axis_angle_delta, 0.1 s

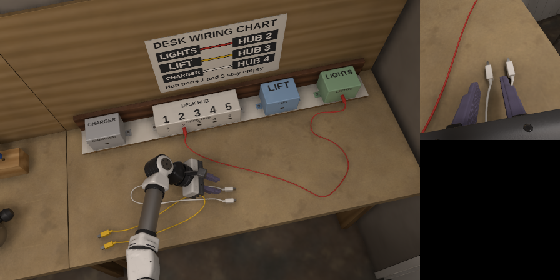R 710 43 56, -23 -65 -73, -95 30 3, 31. Base. Camera 315 139 1180, 44 -11 -89, -35 -93 -6

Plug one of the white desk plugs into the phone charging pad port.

position: -0.1 -0.3 -0.4; rotation: -0.63 -0.36 -0.69 4.4
base: 0.0 0.0 0.0
